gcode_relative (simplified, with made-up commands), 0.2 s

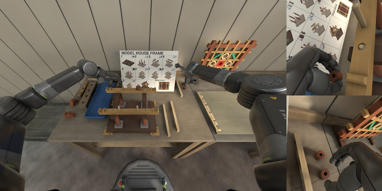R 676 -348 831, 0 0 -100, 70 -71 0, 38, tips 15 20 125, 24 73 125, 6 73 125, -10 40 66, -22 39 60. L 569 179 894, 1 0 -100, -62 79 0, 18, tips 15 -29 124, 24 -61 125, 7 -63 126, -10 -41 60, -21 -40 54. Base. Head 0 45. Camera 108 0 1349, 66 0 -75, 0 -100 0

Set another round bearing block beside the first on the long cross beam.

T1 G91 G1 X0.0 Y0.0 Z0.0 A0.0 B0.0 C0.0 S37.8
T2 G91 G1 X-9.8 Y-9.9 Z38.5 A0.2 B0.3 C8.3 S3.3
T2 M100 (thumb) 0.0 -0.9 0.1
T2 M100 (ring) 0.1 -0.9 -1.3
T2 M100 (little) -0.2 -0.8 -1.1
